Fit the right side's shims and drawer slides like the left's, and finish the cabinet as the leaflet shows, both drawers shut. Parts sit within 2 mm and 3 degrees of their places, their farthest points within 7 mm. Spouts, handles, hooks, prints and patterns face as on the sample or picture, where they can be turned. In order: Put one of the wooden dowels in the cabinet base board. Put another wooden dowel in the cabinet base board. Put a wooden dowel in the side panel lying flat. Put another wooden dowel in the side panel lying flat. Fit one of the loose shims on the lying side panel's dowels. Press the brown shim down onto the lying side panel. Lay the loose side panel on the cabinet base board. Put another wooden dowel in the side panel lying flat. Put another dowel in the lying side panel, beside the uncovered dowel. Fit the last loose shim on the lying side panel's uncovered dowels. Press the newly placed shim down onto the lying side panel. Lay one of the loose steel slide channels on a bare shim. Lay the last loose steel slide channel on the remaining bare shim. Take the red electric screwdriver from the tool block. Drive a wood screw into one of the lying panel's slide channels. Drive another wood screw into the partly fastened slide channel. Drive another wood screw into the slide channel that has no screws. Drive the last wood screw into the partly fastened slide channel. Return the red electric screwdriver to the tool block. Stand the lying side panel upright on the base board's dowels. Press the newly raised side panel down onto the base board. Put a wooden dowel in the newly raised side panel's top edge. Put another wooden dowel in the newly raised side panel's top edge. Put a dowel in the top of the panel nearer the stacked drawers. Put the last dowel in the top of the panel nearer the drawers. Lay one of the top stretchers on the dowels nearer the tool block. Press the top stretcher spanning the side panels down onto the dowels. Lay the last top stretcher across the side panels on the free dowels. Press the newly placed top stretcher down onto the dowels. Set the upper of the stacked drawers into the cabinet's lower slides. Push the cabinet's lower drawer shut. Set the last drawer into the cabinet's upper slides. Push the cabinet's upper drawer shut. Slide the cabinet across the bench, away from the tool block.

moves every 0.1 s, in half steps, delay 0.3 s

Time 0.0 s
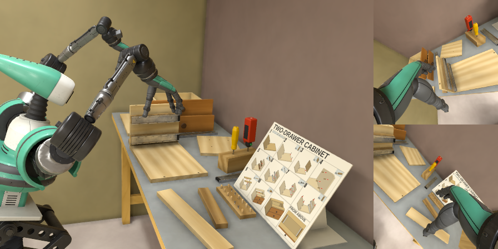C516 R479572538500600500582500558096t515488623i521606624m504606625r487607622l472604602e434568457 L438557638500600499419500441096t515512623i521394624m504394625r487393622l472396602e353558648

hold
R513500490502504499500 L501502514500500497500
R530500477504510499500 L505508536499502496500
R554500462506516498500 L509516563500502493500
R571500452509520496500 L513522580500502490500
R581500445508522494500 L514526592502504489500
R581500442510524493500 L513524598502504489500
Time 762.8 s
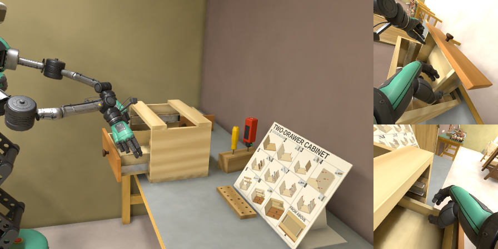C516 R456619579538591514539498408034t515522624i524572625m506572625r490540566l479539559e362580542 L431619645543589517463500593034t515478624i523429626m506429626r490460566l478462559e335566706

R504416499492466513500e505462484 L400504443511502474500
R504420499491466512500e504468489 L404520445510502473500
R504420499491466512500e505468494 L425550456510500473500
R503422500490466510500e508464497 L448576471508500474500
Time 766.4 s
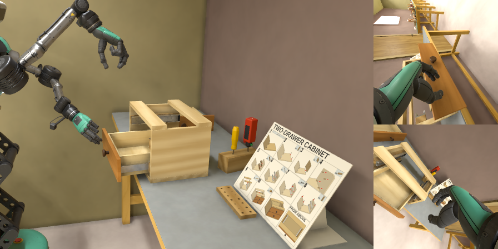C516 R431542574514596476588499547034t515522624i524572625m506571625r490540566l479539559e358547526 L406633631571564528464500593034t515478624i523429626m506429626r490460566l478462559e325580713

R490572500488466491500
R494576502491466492500
R496578501491466492500
R496578498492466489500
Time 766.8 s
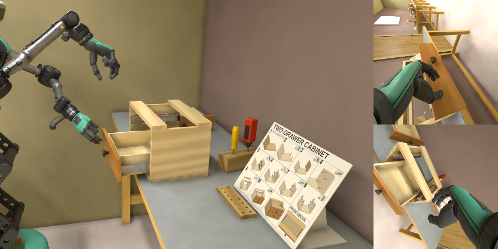C516 R427557573527592472572500570034t515522624i524572625m506571625r490540566l479539559e349552516 L406633631571564528464500593034t515478624i523429626m506429626r490460566l478462559e325580713

R496578498493464488500
R494578499493464488500
R494578499493466488500
R497578500495466486500
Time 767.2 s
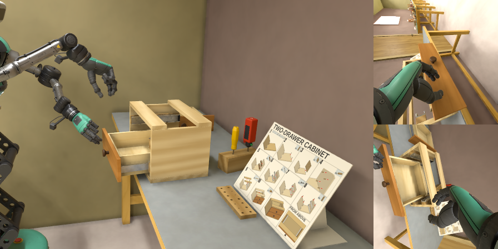C516 R427571573539588475555500584034t515522624i524572625m506571625r490540566l479539559e340553509 L406633631571564528464500593034t515478624i523429626m506429626r490460566l478462559e325580713

R496578498496466488500
R496578498496466488500
R496580498498466487500
R498580497496466485500
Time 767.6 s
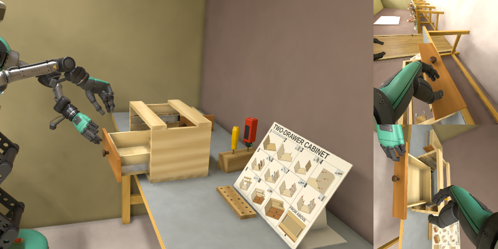C516 R427587573552583482533500594034t515522624i524572625m506571625r490540566l479539559e332551505 L406633631571564528464500593034t515478624i523429626m506429626r490460566l478462559e325580713

R498580497499466486500
R498578497499466486500
R498580497499466486500
R498580497499466486500
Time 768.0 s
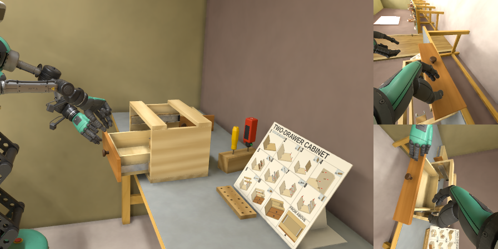C516 R427605573564577497506499600034t515522624i524572625m506571625r490540566l479539559e330551504 L406633631571564528464500593034t515478624i523429626m506429626r490460566l478462559e325580713

R498580494501466484500
R498580494502466486500
R498572497502468486500e521534514
R499558498503474488500e515534514
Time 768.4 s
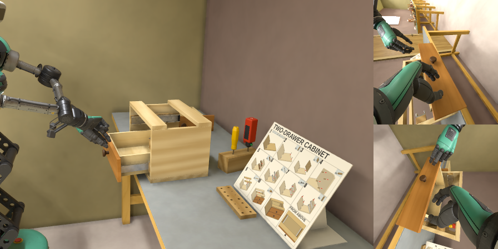C516 R427619573570571511485500599034t515522624i524572625m506571625r490540566l479539559e331556505 L406633631571564528464500593034t515478624i523429626m506429626r490460566l478462559e325580713

R502536499503482490500
R497520500
hold
hold
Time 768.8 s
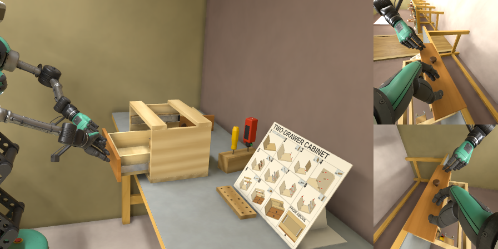C516 R427632573572564526467499594034t515522624i524572625m506571625r490540566l479539559e334563508 L406632631571564528464500593034t515478624i523429626m506429626r490460566l478462559e325580713

hold
R518498507 L518500507
R537500513 L537500513
R546500518 L548500517500500497500
R546500518 L547500520
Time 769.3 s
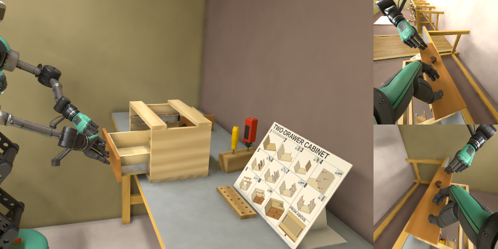C516 R427632573572564526466500594034t515522624i524572625m506571625r490540566l479539559e335564508 L406633631571564528464500593034t515478624i523429626m506429626r490460566l478462559e325580713

R545500517m500501501 L544500519
R545500517 L545498517
R545500517 L545500517m500499499
R543500518 L546500518
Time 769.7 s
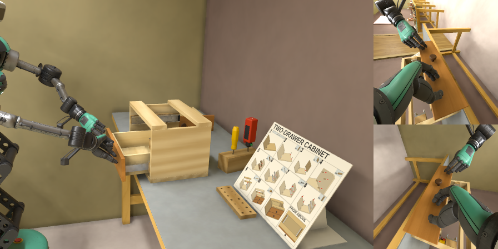C516 R437632577572564527466500594034t515522624i524572625m507571625r490540566l479539559e341570514 L417633635572564528464500593034t515478624i523429626m506429626r490460566l478462559e327578711

R543500518 L543500518
R543500518 L543500518
R542500516498500501500 L542500516
R538500514 L539500516m500500501
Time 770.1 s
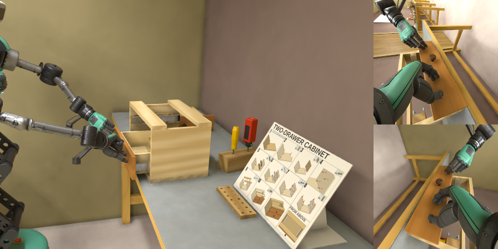C516 R445632580572564527465500594034t515522624i524572625m507571626r490540566l479539559e347574521 L425633638572564528464500593034t515478624i523429626m506429625r490460566l478462559e330576708

R531500512 L532500513
R526500511 L527498510
R519498508 L520500507
R514498505 L514500505
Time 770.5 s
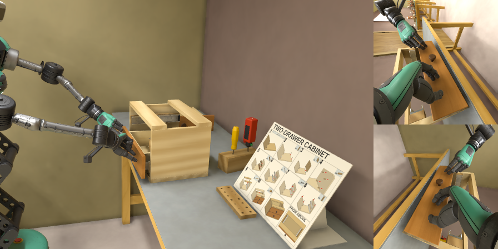C516 R453632583571565527465500594034t515522624i524572625m507571626r490540566l479539559e353577528 L433633641572564528464500593034t515478624i523429626m506428625r490460566l478462559e332574705

R508498501 L508500504
Lm500498501
hold
Rm499499499
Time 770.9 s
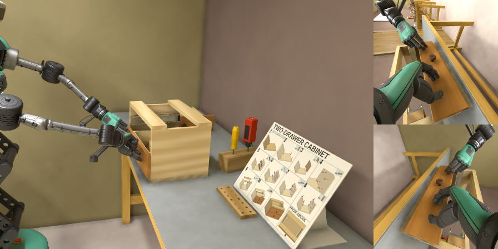C516 R457632584572565527465500594034t515522624i524572625m507572626r490540566l479539559e356577532 L436633642572564527464500593033t515478624i523429626m507430625r490460566l478462559e334573703

R503500500 L504500505m499497501
R492500496 L494500502
R481500492502500499500m499499500 L482500496m499496501
R473500490 L473500490
R473498490m500500501 L472498489m500501500e494504515
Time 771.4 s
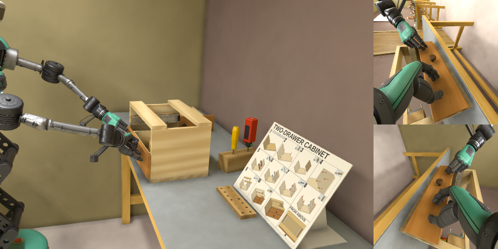C516 R457632584572565527465500594034t515522624i524572625m507571625r490540566l479539559e355577531 L436633642572564527464500593033t515478624i523429626m507430625r490460566l478462559e333573703

R482496493 L481498494
L493498498
hold
R500500500
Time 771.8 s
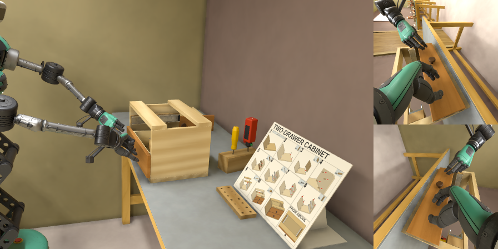C516 R452632582572564527465500594034t515522624i524572625m506571625r490540566l479539559e351577526 L432633640572563528464500593035t515478624i523429626m506427626r490460566l478462559e332574706

R500496500 L500496500
R499478498 L497474500
R500454500 L497450500500498500500
R500432500 L493430490498490507500
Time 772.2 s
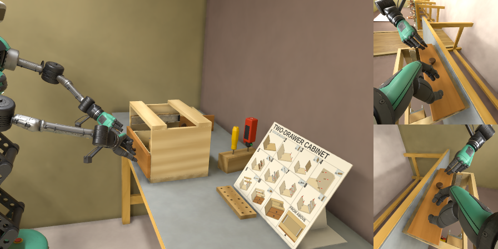C516 R452632582572564527465500594034t515522624i524572625m506571626r490540566l479539559e351577526 L432632640572564528464500593034t515478624i523429626m506428625r490460566l478462559e332574706

R498418501 L487424480494480512500
R500408500e497456480 L483420468492472516500
R500404500 L480420467492468516500
R501400502 L480416467492468516500e520458470
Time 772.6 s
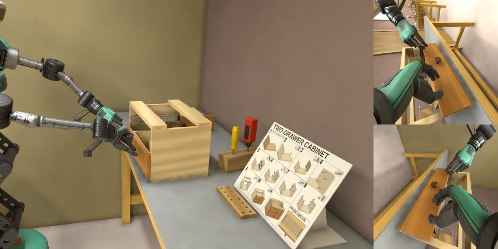C516 R452619582572564527465500594034t515522624i524572625m506571626r490540566l479539559e350572522 L430620638567567531458501591034t515478624i523429626m506428625r490460566l478462559e334567707

R501402502 L480420470489468516500e519458468
R501404502 L482418469488468514500
R500410500 L482420469488470514500
R498426501 L480420470488470514500
